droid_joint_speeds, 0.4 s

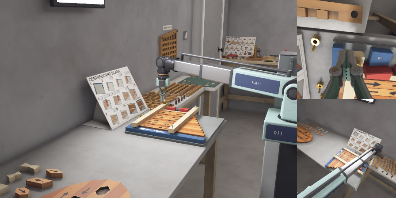R joints 108 93 161 161 0 -93 64, -190 -743 940, 0 0 -100, -14 99 0, 0. Torso joints 634. Base. Camera 1554 -31 1440, -88 -41 -26, -42 91 0

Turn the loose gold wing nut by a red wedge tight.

[-0.01, 0.00, -0.044, -0.044, 0.00, -0.01, 0.01, 1.00, 0.000, 0.000, 0.000, 0.000]
